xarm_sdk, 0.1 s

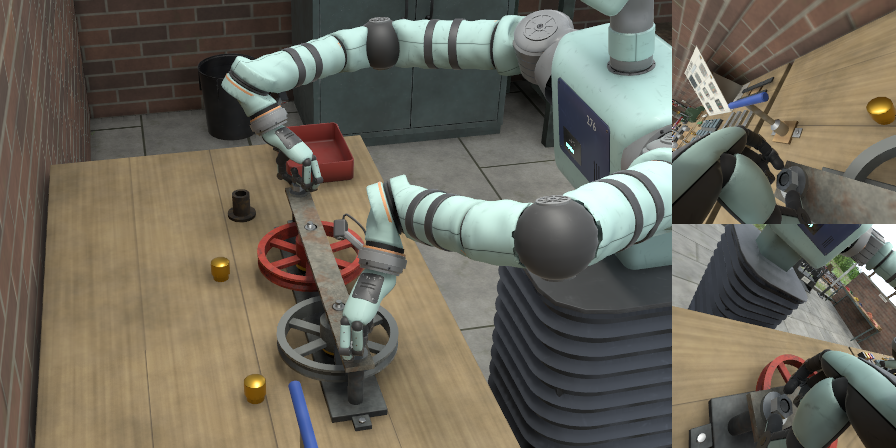R 516 -221 101, 0 0 -100, -62 79 0, 16, tips 14 20 90, 14 59 92, 6 37 62. L 516 224 101, 1 0 -100, -55 -84 0, 16, tips 14 -19 90, 14 -59 91, 6 -36 62. Base. Camera 767 1246 970, -18 -83 -53, -98 21 0
right.set_servo_cartesian([515.7, -220.6, 101.2, -179.8, 0.1, -142.0])
right.set_gripper_position(166)
right.move_thumb(14.3, 19.7, 90.2)
right.move_index(14.0, 59.1, 91.5)
right.move_middle(5.7, 37.0, 61.8)
left.set_servo_cartesian([515.7, 223.9, 100.9, -179.7, -0.5, -33.2])
left.set_gripper_position(166)
left.move_thumb(14.0, -19.4, 90.2)
left.move_index(14.1, -59.3, 90.9)
left.move_middle(5.7, -36.1, 61.9)
base.move(0.0, 0.0, 0.0)

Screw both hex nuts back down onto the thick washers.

right.set_servo_cartesian([515.9, -220.7, 100.8, -179.9, 0.1, -142.5])
right.set_gripper_position(107)
right.move_thumb(14.3, 24.7, 90.2)
right.move_index(14.0, 54.1, 91.5)
right.move_middle(5.7, 37.0, 61.9)
left.set_servo_cartesian([515.7, 223.9, 100.3, -179.9, 0.0, -33.7])
left.set_gripper_position(107)
left.move_thumb(14.0, -24.4, 90.2)
left.move_index(14.1, -55.3, 90.9)
left.move_middle(5.7, -36.1, 62.0)
base.move(0.0, 0.1, 0.0)
